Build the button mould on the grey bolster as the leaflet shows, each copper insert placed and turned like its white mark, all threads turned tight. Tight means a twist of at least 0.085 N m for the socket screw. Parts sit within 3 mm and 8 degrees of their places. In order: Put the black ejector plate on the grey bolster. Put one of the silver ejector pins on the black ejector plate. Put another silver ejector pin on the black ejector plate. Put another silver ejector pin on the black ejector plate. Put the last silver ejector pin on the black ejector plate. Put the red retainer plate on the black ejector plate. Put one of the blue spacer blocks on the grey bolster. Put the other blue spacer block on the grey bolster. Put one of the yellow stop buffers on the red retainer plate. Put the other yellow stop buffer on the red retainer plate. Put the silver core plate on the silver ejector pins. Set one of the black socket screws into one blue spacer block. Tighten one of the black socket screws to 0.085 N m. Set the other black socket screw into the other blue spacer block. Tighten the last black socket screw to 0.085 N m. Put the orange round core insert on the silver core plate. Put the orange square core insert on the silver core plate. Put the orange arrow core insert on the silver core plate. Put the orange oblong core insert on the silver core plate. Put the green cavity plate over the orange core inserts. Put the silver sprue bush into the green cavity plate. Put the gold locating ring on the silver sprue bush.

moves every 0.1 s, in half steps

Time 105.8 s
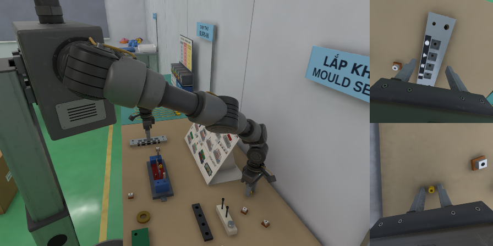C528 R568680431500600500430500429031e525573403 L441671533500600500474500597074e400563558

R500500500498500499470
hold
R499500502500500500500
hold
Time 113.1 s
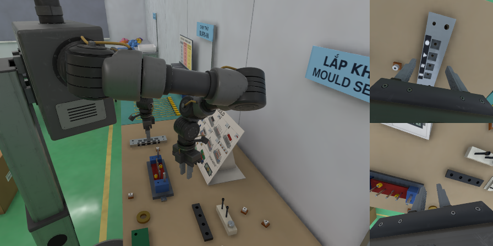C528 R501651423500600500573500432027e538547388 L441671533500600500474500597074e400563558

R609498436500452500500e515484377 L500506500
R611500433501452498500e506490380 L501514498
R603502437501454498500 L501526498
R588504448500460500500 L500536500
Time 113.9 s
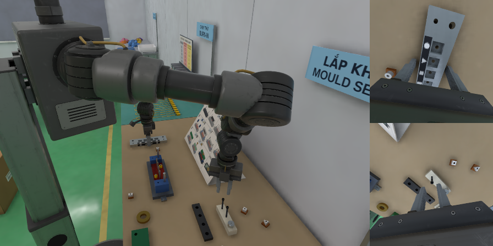C528 R533653404500600499596500474027e540543359 L441680532500600500474500597074e402568555

L500500500
R500500500501500498500
hold
hold
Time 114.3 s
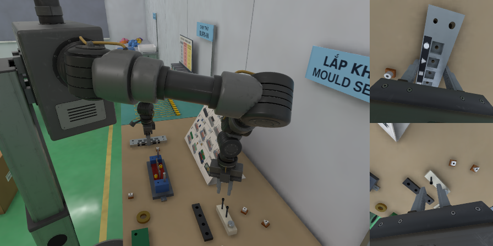C528 R533653404500600500597500474027e540543359 L441680532500600500474500597058e402568555

hold
hold
L500484500
L500464500
L502428501
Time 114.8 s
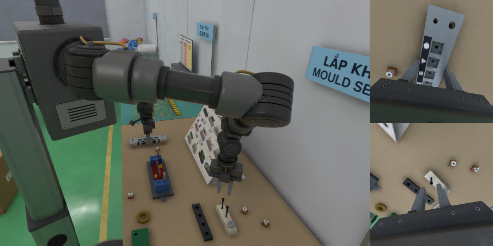C528 R533653404500600500597500474027e540543359 L441677532500600500474500597058e401566556

R498498499 L501400496
L505390484500508500500e502432521
Re498506496 L509396467500518500500e519436511
L516420445500532500500e540452497
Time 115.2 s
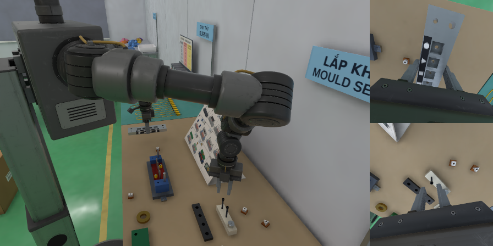C528 R533653405500600500597500474027e540543359 L442656529501600500480500598058e401554561

L524446423500542500500e559474481
L530472405500554500500e579492463
L532486392500562500500e592504448
L532494385499564502500e596508439
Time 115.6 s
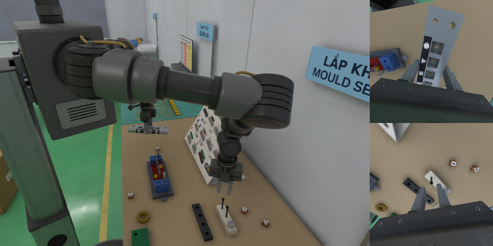C528 R533653404500600500597500474027e540543358 L448649511501600500517500599058e416551554

L533494383500564500500e597510428
L534496386500562500500e592510421
L533496388500562500500e587508415
L534496386500564500500e583506407
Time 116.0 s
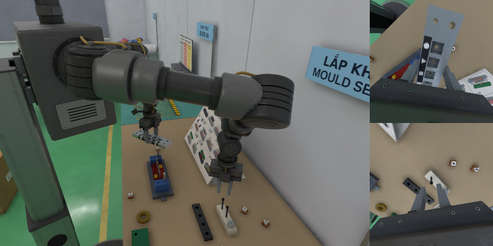C528 R533653404500600500597500474027e540544358 L455649487500600500560500580058e436553538

L533496388500562500500e575504404
L531496389498562499500e568500401
L531496394498560499500e559496402
L526498410500552500500
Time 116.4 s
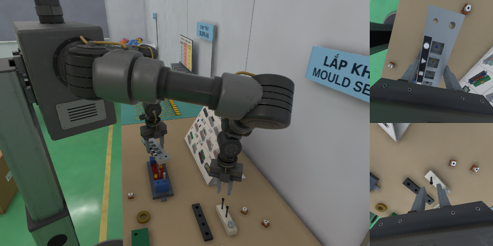C528 R533653404500600500597500474027e540543358 L462649464500600500589500546058e450553518

L520502428500540500500
L513510455498526499500
L505514479498512499500
L502508494
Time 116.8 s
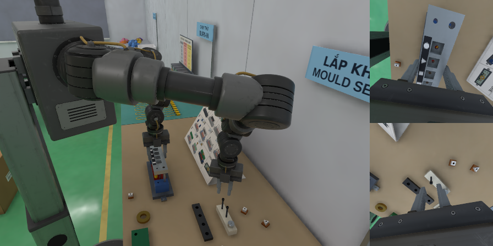C528 R533653404500600500597500474027e540543358 L465651454500600500597500526058e455555507

hold
L498498499
hold
hold
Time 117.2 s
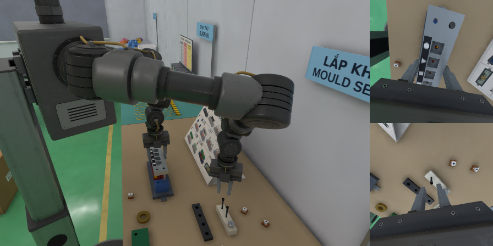C528 R533653404500600500597500474027e540543358 L465652453500600500597500526058e455556507

hold
hold
L500500503
L500504503503502500500
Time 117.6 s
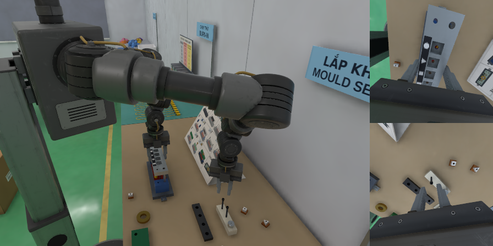C528 R533653404500600500597500474027e540543358 L465652454500600500597500526058e455556507

L500506500
L498508499500500500500
L500508500
L499508502
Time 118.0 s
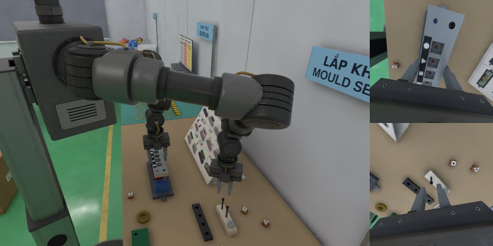C528 R533653404500600500597500474027e540543358 L466655453500600500597500526058e454557506

L499508502
L500506500
L500508500
L500508500
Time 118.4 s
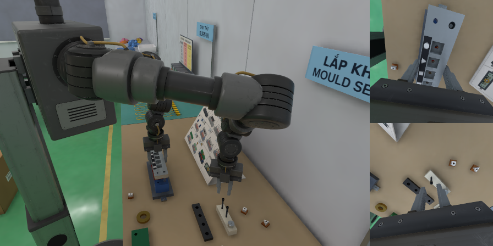C528 R533653404500600500597500474027e540543358 L466657454500600500597500526058e454559506

L500508500
L500508500
L500508500
L500506500
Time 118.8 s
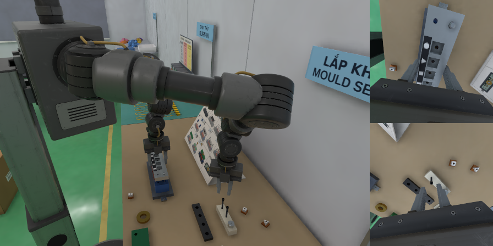C528 R533653404500600500597500474027e540543358 L466659454500600500597500526058e454561506

L499506502
L499508502
L499508502
L500508500
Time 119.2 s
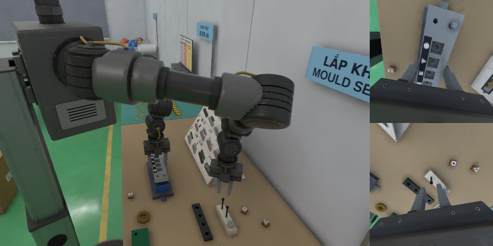C528 R533653404500600500597500474027e540543358 L466661454500600500597500526058e453562505

L500508500
L500508500
L500508500
L500508500
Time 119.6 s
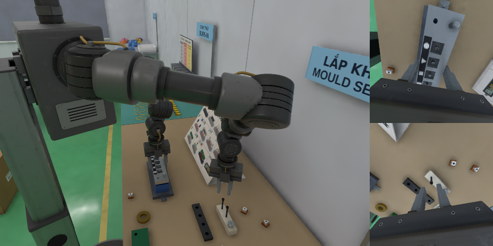C528 R533653404500600500597500474027e540543358 L466664454500600500597500526058e453564505

L500508500
L499506502
L499502502
hold
hold
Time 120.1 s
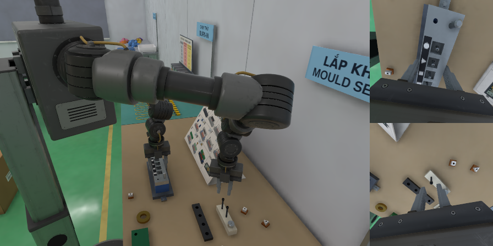C528 R533653404500600500597500474027e540543358 L466665454500600500597500526058e452565505

L500502500500500500510
hold
hold
hold
hold
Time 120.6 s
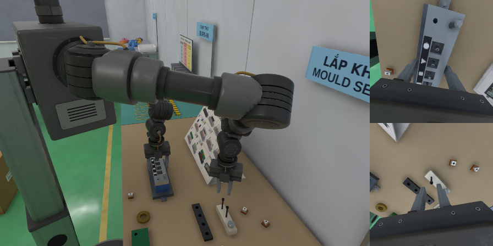C528 R533653404500600500597500474027e540544358 L466665454500600500597500526068e452565504

hold
L497492500
L497478500
L499458502e510468507
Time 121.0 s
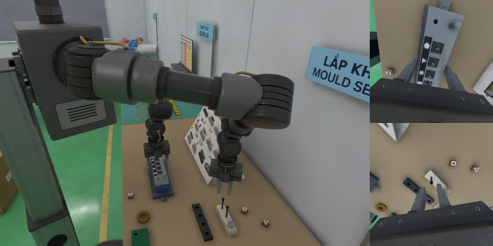C528 R533653404500600500597500474027e540544358 L465664454500600500597500526068e452564505

L499440504e513454509
L497438515e508452523
L490452535
L480468562
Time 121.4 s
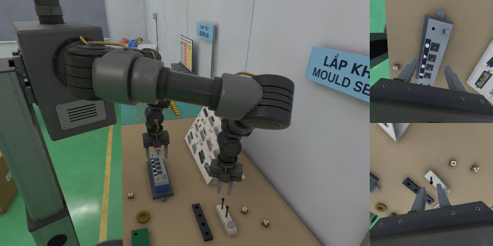C528 R533653404500600500597500474027e540544358 L464652457500600500597500526068e454555510

L472484593
L466494611
L463496622e438476606
L463494622
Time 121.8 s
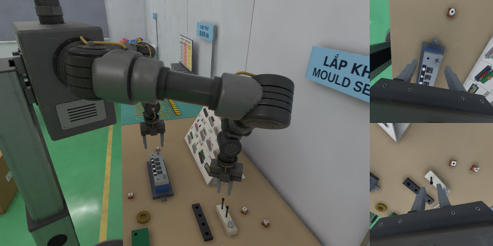C528 R533653404500600500597500474027e540544358 L458650479500600500597500526068e443551530

L464494620
L464496620
L464496620
R500504500 L463494622e409472574
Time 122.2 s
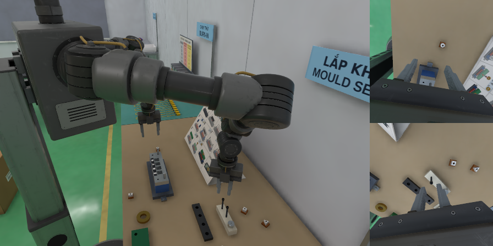C528 R533653404500600500597500474027e540543358 L450649504500600500597500526068e425547549

R502514501 L463494619e412468562
R502526501 L467496607
R502536501 L472496589
R500538500 L482496566
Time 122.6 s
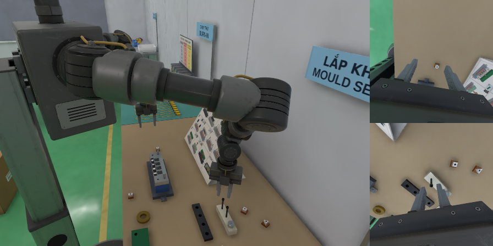C528 R533658405500600500597500474027e540547360 L443648526500600500597500526068e408541560

R500528500 L488498543
R500516500500500500473 L493498522
L496500509
hold
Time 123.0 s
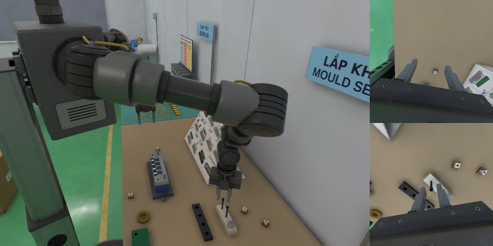C528 R533662405500600500597500474025e539550361 L441647532500600500597500526068e403540562

L500500500
hold
hold
hold
hold
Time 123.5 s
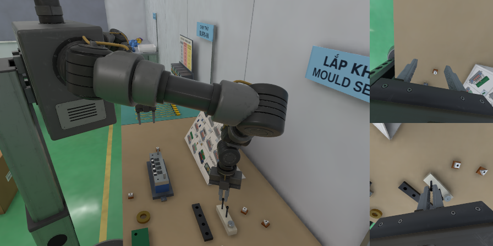C528 R533662405500600500597500474009e539550361 L441647532500600500597500526068e403540562

R500484500
R500466500
R500442500
R497426500500498500500
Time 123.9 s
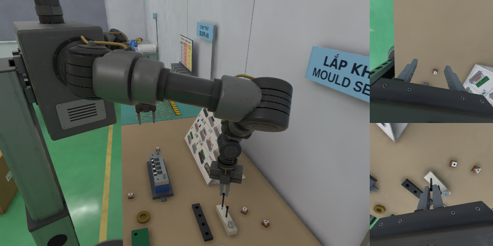C528 R533653405501600500597500474009e540545359 L441647532500600500597500526068e403540562

R487410511500492500500
R475406521499484502500e507438508
R456422540499470502500e508448536
R440446558499458502500e508464568
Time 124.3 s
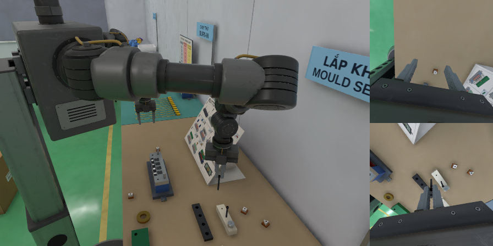C528 R527636410500600500599500489009e541534360 L441647532500600500597500526068e403540562

R423472572499446502500
R411488584500440500500
R407500586500436500500
R407500586500436500500
